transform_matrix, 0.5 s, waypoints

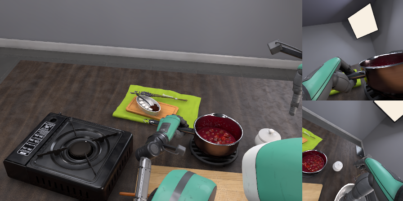R 543 66 350, 0 0 -100, 100 0 0, 96, tips 15 -12 123, 21 106 124, 4 106 125, -13 107 122, -28 104 102. L 594 370 71, 71 -29 -64, -70 -22 -68, 0, tips 15 -40 122, 21 -49 124, 5 -46 122, -12 -48 122, -27 -48 108. Camera -246 125 831, 73 34 -59, 44 -89 4
right matrix: -0.001 1.000 -0.002 0.543 1.000 0.001 -0.001 0.066 -0.001 -0.002 -1.000 0.350; gripper: 0.096; thumb: 0.015 -0.012 0.123; index: 0.021 0.106 0.124; middle: 0.004 0.106 0.125; ring: -0.013 0.107 0.122; little: -0.028 0.104 0.102
left matrix: -0.056 -0.701 0.711 0.594 -0.931 -0.220 -0.291 0.370 0.360 -0.678 -0.640 0.071; gripper: 0.000; thumb: 0.015 -0.040 0.122; index: 0.021 -0.049 0.124; middle: 0.005 -0.046 0.122; ring: -0.012 -0.048 0.122; little: -0.027 -0.048 0.108

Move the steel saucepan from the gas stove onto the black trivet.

right matrix: -0.001 1.000 -0.001 0.542 1.000 0.001 0.000 0.065 0.000 -0.001 -1.000 0.351
left matrix: -0.058 -0.697 0.715 0.592 -0.921 -0.238 -0.307 0.368 0.384 -0.676 -0.628 0.076; thumb: 0.023 -0.069 0.108; index: 0.019 -0.034 0.116; middle: 0.004 -0.044 0.120; little: -0.029 -0.047 0.108
